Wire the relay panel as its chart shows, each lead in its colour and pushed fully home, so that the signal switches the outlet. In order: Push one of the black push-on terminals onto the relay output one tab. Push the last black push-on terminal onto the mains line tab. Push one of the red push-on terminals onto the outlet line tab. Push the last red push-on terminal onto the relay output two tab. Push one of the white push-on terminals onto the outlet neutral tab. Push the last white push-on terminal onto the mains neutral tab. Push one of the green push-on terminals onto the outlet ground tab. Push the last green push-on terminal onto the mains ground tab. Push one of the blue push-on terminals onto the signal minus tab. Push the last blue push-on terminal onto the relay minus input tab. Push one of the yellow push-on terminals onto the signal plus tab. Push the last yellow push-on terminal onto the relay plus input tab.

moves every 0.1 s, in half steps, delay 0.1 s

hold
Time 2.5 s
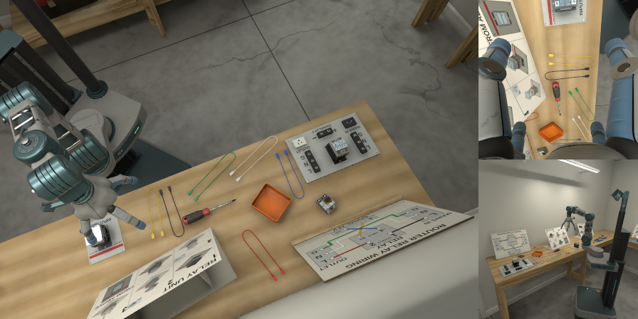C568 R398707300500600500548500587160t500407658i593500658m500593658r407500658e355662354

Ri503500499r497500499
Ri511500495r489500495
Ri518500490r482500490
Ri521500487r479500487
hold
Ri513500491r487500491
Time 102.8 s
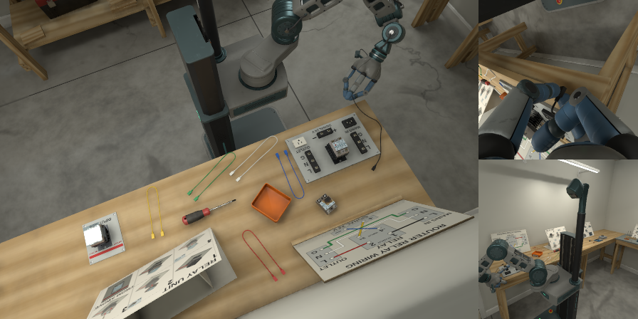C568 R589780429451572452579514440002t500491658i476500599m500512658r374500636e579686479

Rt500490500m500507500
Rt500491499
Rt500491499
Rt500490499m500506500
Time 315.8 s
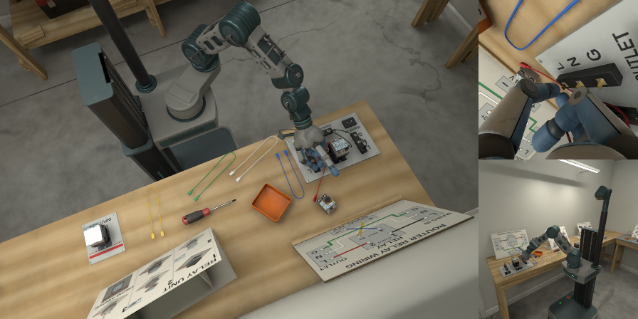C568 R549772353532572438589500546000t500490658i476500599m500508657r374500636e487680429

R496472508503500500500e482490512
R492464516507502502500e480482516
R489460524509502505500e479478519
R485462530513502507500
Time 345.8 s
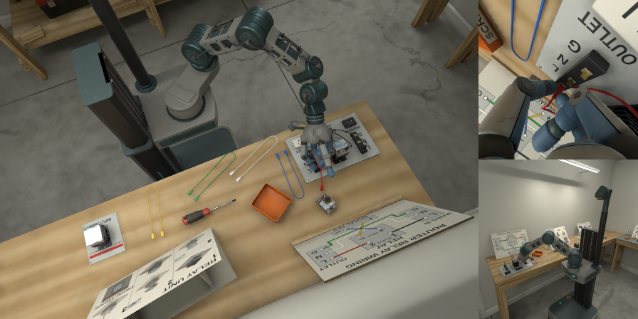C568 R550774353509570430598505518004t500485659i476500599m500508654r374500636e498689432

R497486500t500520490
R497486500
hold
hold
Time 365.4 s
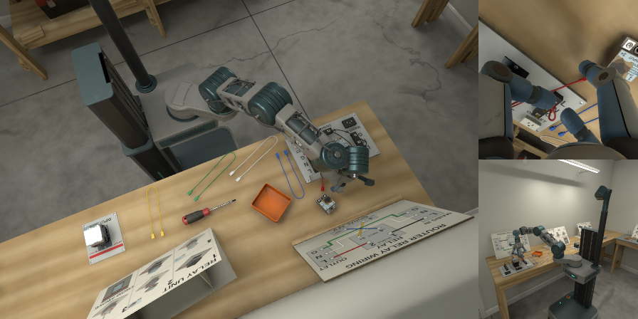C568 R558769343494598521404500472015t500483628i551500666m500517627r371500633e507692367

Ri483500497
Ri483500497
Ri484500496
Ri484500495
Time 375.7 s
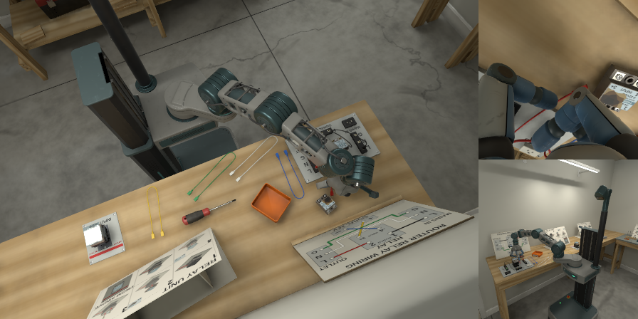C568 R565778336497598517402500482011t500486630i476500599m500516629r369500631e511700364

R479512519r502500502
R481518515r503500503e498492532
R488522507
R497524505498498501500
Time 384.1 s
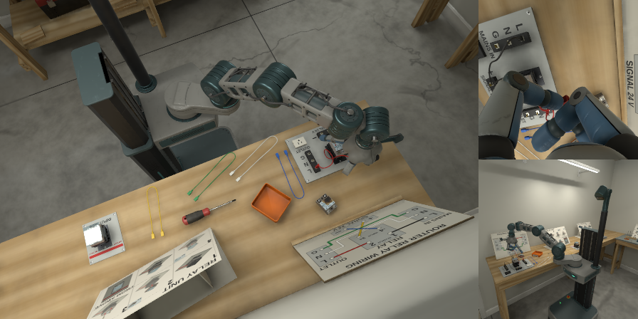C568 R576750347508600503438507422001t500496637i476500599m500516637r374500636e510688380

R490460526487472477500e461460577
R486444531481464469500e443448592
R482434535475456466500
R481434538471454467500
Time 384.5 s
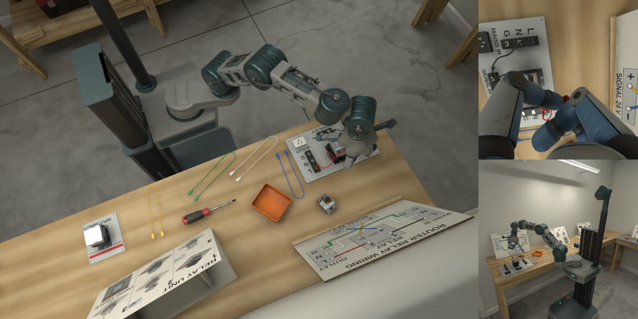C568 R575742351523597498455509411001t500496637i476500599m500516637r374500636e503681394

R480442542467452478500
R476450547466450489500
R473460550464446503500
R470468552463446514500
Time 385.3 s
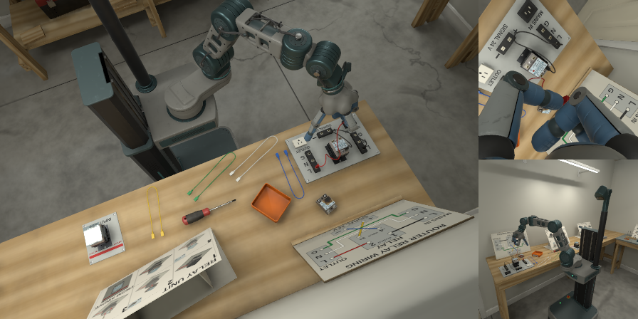C568 R565723371539590481531468410001t500496637i476500599m500516637r374500636e482669426

R466498547462446520500
R463510540461446516500
R461520534461446516500
R461524531458448515500
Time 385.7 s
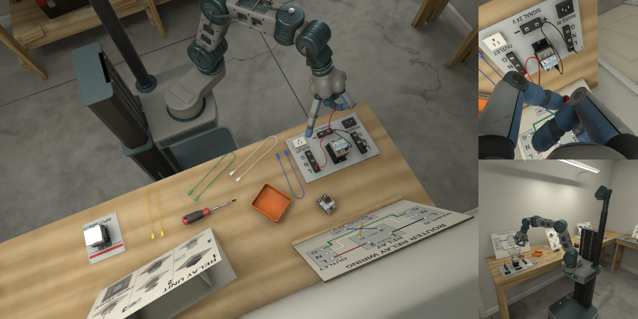C568 R558722380537588472567453442001t500496637i476500599m500516637r374500636e473666438

R461526531457448516500
R461526531457450516500
R461526531457450519500
R462526530457452519500
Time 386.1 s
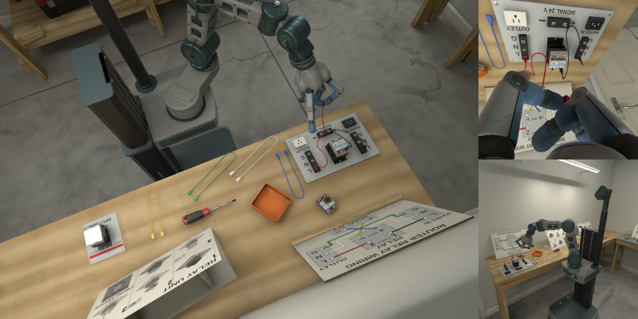C568 R550727386541582460586451487001t500496637i476500599m500516637r374500636e461663448

R464524529458456521500
R467522529462460520500
R476518521470470516500
R484512512480482511500
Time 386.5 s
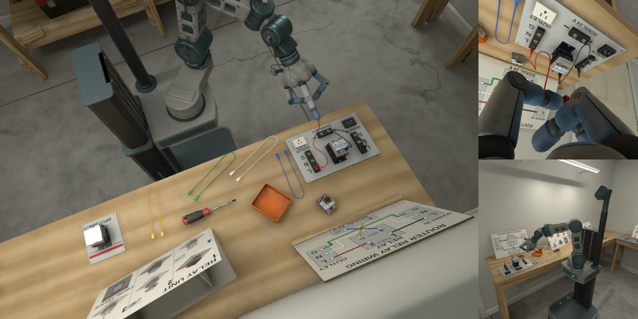C568 R542732392545575451589466530001t500496637i476500599m500516637r374500636e451662454

R492506506491492505500
R497502502497498502500
R500500500
hold
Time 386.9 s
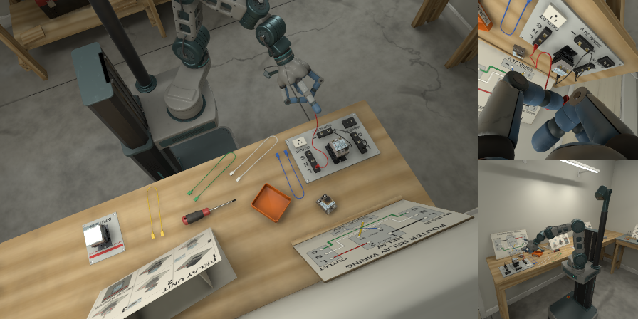C568 R540734394546572448588473540001t500496637i476500599m500516637r374500636e449662455

hold
R501510504500506503500
R502520509501514507500
R507538518500524513500
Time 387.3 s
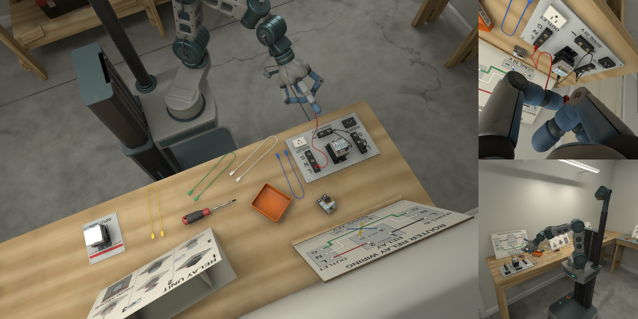C568 R540734394544572447588474539001t500496637i476500599m500516637r374500636e450662455

R506552523498532517500
R508564529492538519500
R508568532489542519500e614554524
R507570535487542518500
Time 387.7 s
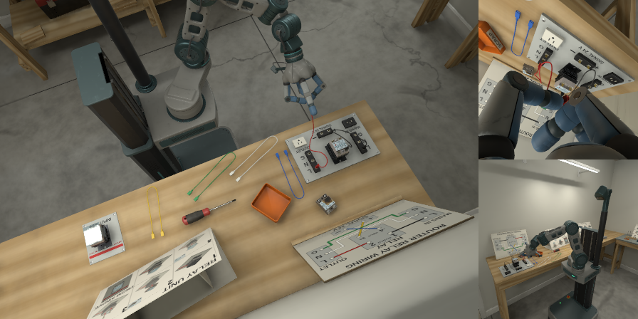C568 R540745398524575439597485519001t500496637i476500599m500516637r374500636e465667456

R505572535485542520500
R506574531484538515500
R506576526486534511500
R500576523486528508500
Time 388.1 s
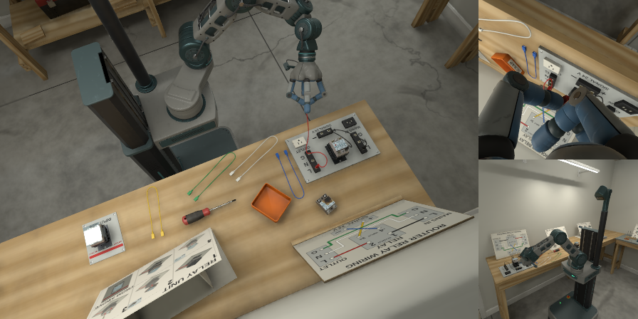C568 R541759405495570429599498490001t500496637i476500599m500516637r374500636e490682463

R501578520489524506500
R501580517491520505500
R498578517491518502500
R500574516493516501500
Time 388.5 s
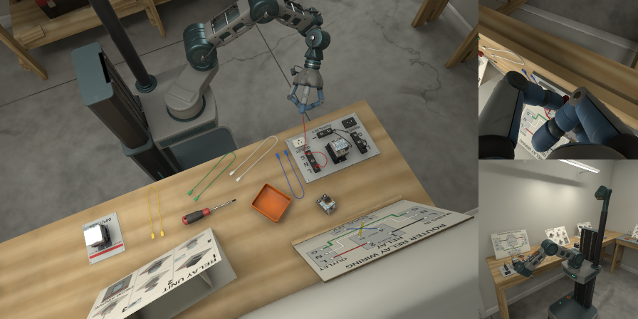C568 R540775410478563425596501472001t500496637i476500599m500516637r374500636e506698467

R501566514494512502500
R502556509
R502544506500502500500
R501530504
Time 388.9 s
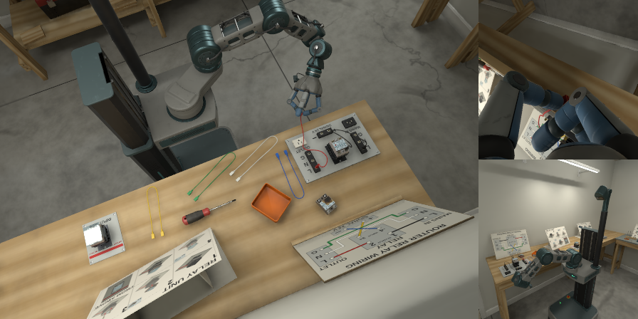C568 R540790413470559425593500463001t500496637i476500599m500516637r374500636e514712469

R502520503
hold
hold
hold
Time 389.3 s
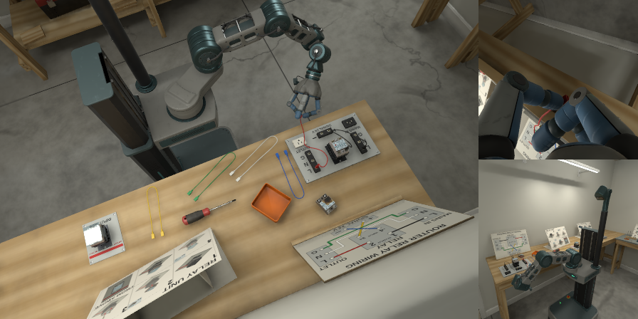C568 R541794413470559425593500463001t500496637i476500599m500516637r374500636e515715469

R500500500
hold
Rt500495502m500502499
Rt500493506m500504503
Rt500493505m500502502
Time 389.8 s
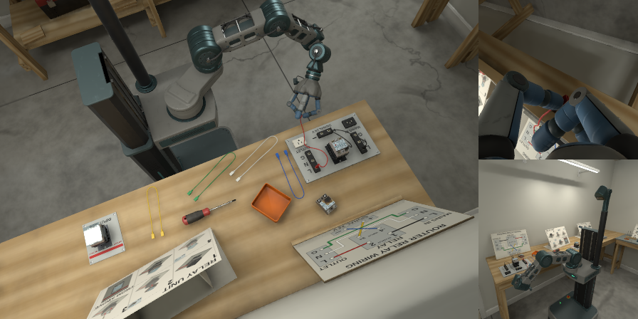C568 R541794413470559425593500463002t500495637i476500599m500516636r374500636e515715469

Rt500495504m500498500
Rt500497503m500498500
Rm500498501
Rt500499502m500498500
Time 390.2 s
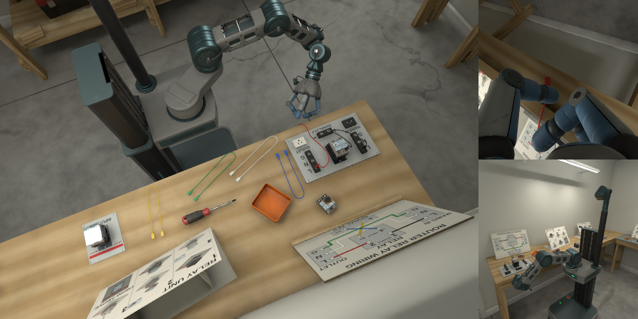C568 R541794413470559425593500463010t500488643i476500599m500517637r374500636e515715469

Rt500499502m500498500
Rt500499502m500498500
Rt500499502m500498500
Rt500499502m500498500
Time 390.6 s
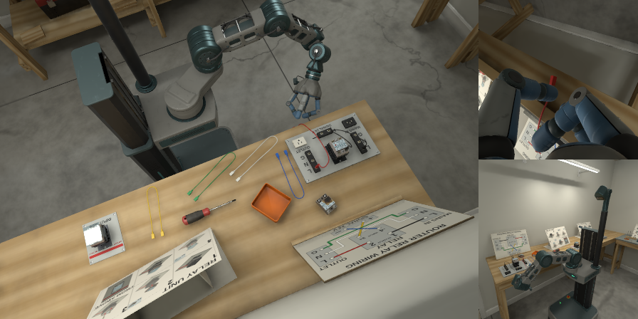C568 R541794413470559425593500463010t500486646i476500599m500515638r374500636e515715469

Rt500498502m500498500
Rt500498503m500498501
Rm500498500
Rt500498502m500498500
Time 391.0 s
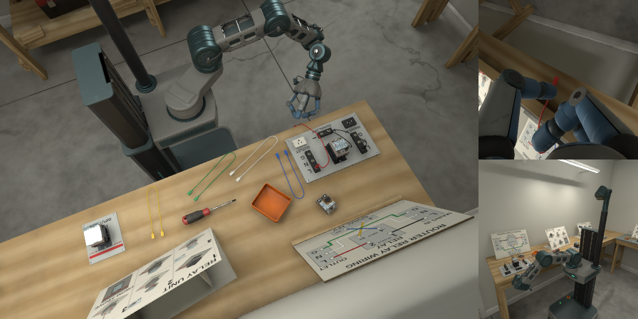C568 R541794413470559425593500463010t500484648i476500599m500513638r374500636e515715469

Rt500497502m500498500
Rt500497502m500498500
Rt500498502m500498500
Rt500498502m500498500
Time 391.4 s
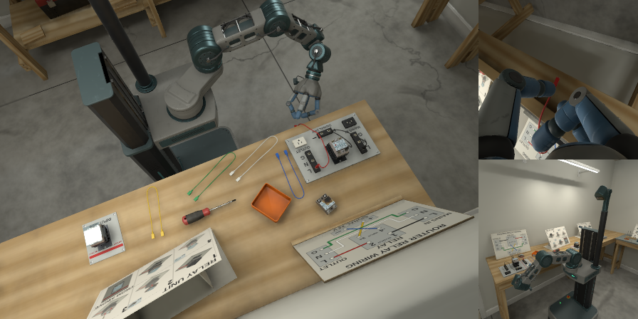C568 R541794413470559425593500463011t500481651i476500599m500511638r374500636e515715469

Rt500498502m500499501
Rt500498502
Rt500498502m500500501
Rt500496503m500502504
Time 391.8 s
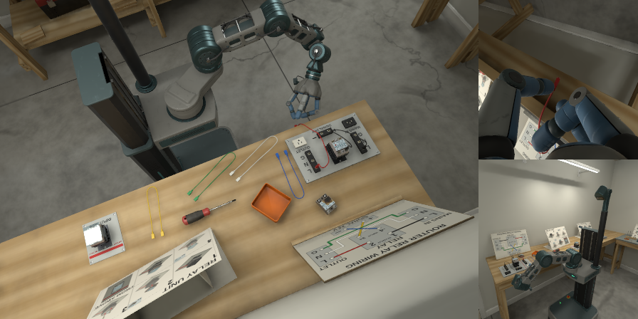C568 R541794413470559425593500463012t500478653i476500599m500509639r374500636e515715469

R499500498503498500500t500496503
R497500500506494501500m500503504
R496498498511486501500m500503504
R493496498517478502500m500503504
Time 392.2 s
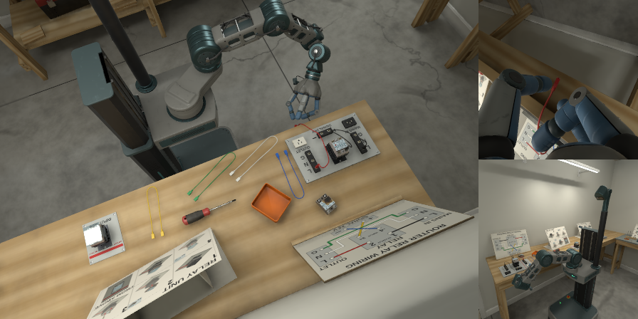C568 R540794413471560426594501465018t500474657i476500599m500511643r374500636e514714469

R492496496521472501500m500503504
R490496497524468501500m500503504
R490496497521466501500m500503504
R490496497520464499500m500504504
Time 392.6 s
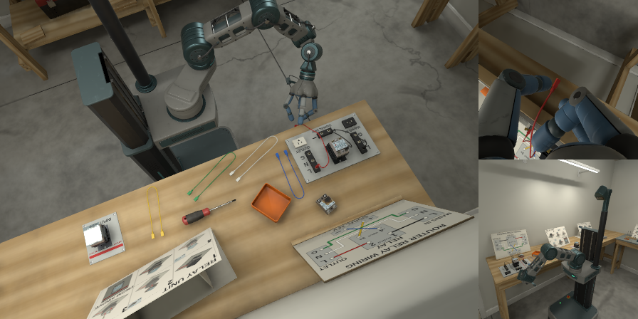C568 R539794413484570431599506484022t500474657i476500599m500515647r374500636e504702466

R491498495520464499500m500504504
R491500492518466501500m500504504
R493504488517470499500m500504504
R493508485516474500500m500504503
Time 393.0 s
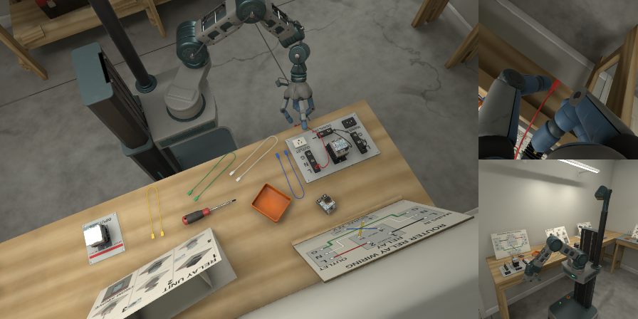C568 R538794412501579439599507511027t500474657i476500599m500520652r374500636e494690462

R493508482516476500500m500505503
R493508482513480500500m500504503
R494508487510484500500
R498506491507488499500
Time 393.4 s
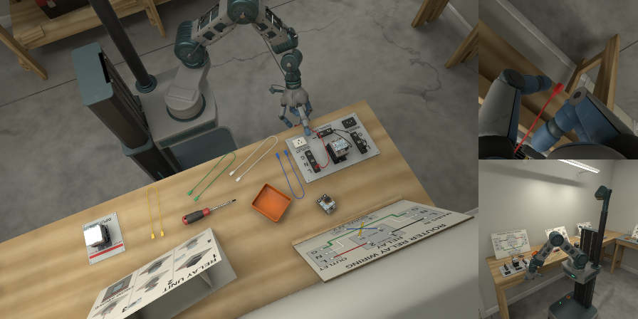C568 R537796408512586450595505530032t500474657i476500599m500525657r374500636e489684454

R498502494
R498500497503498500500
hold
hold
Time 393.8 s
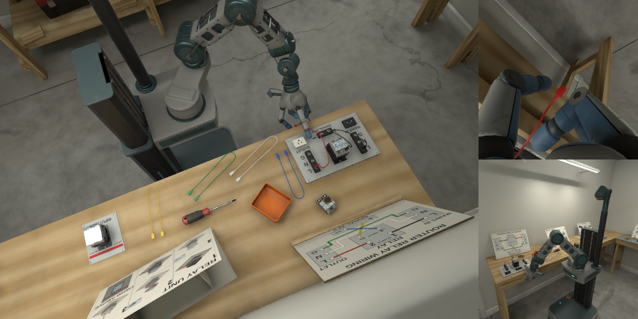C568 R536797408514587453594504534033t500474657i476500599m500526657r374500636e488683452

hold
hold
hold
R502500499
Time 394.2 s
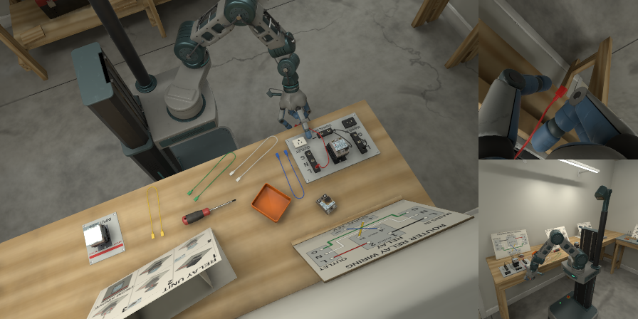C568 R536797408514587453594504534033t500474657i476500599m500526657r374500636e488683452

R502500499500502500500
R502500499500504500500
R503502498502506499500
R503502498502506499500
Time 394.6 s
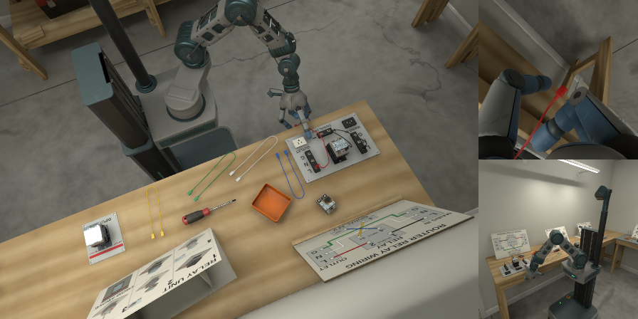C568 R537797407513587453594504533033t500474657i476500599m500526657r374500636e488683452

hold
hold
hold
hold
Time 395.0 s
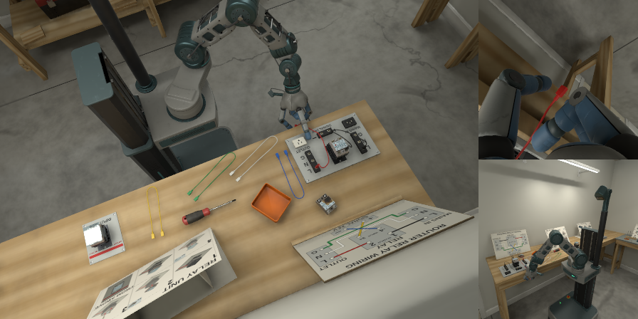C568 R537797407512587453595503530033t500474657i476500599m500526657r374500636e489684452

hold
hold
hold
hold
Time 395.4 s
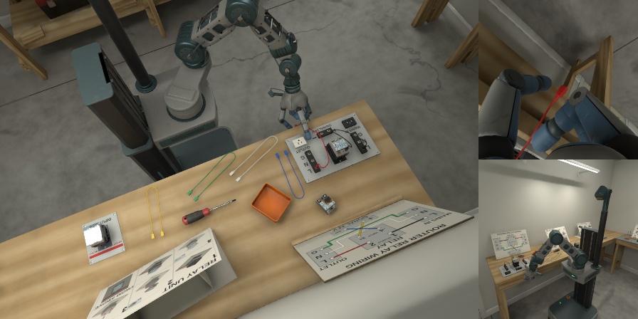C568 R537797407512587453595503530033t500474657i476500599m500526657r374500636e489684452

Rt500509502m500494501
Rm500491498
Rt500510502m500490498
Rt500512498m500488496
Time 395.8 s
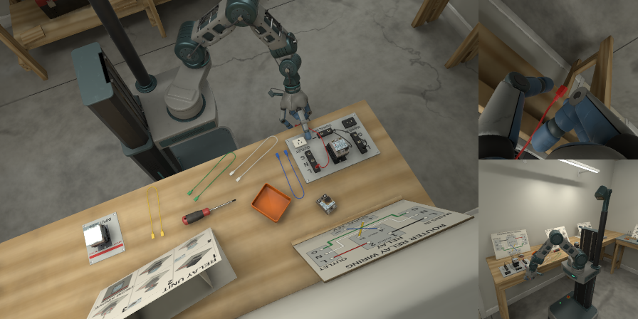C568 R537797407513587453595503530023t500480659i476500599m500522658r374500636e489684452

Rm500489496
Rm500489496
Rt500505498m500489496
Rt500507496m500489495
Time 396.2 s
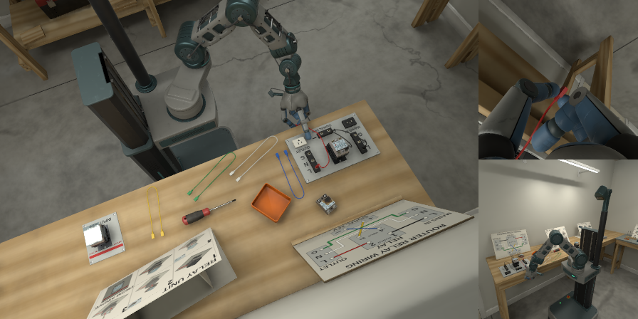C568 R537797407512587453595503530003t500489658i476500599m500511654r374500636e489684452

Rt500510495m500489494
Rt500512493
Rt500514491
Rt500516490
